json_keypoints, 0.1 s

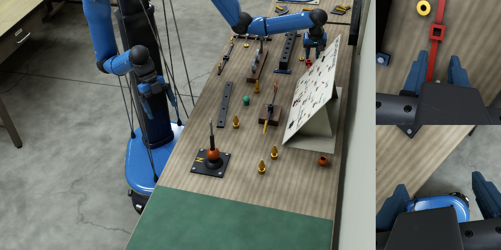R 405 -172 164, 42 6 -91, 3 -100 -5, 94. L 393 612 76, -19 15 -97, 63 78 0, 32. Base. Camera 1598 -684 1214, -67 34 -66, 53 85 -9
{"right": {"points": [354.5, -179.3, 272.9, 403.3, -115.4, 167.1, 406.5, -229.2, 161.3]}, "left": {"points": [415.4, 593.8, 192.0, 409.2, 632.7, 75.7, 376.5, 591.8, 75.6]}, "base": [0.0, 0.0, 0.000]}

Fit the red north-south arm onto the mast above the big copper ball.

{"right": {"points": [354.4, -179.6, 272.8, 403.2, -115.6, 167.1, 406.4, -229.4, 161.2]}, "left": {"points": [408.1, 596.1, 191.0, 406.1, 632.0, 73.6, 373.4, 591.2, 73.3]}, "base": [-0.1, 0.1, 0.000]}
